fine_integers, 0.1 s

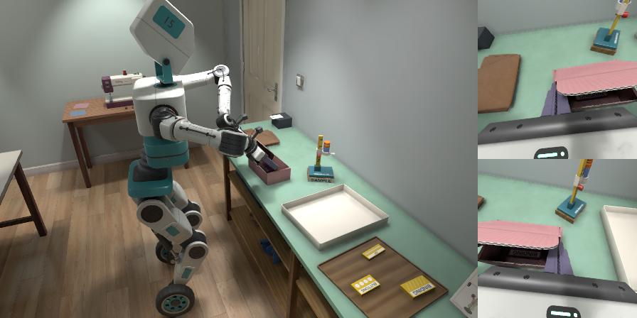R 525 -155 95, 68 13 -72, 17 -99 -2, 2. L 493 28 97, 68 13 -72, 19 -98 0, 2. Base. Camera 87 -1450 896, 18 85 -49, 98 -21 -2
52455,-15511,9530,-28323,-2340,-11414,191,49263,2757,9725,-28423,-2739,-11385,188,0,0,0

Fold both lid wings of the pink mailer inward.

52432,-15604,8984,-28098,-2583,-12246,9,49001,2804,8981,-28076,-2391,-12081,0,-2,1,2
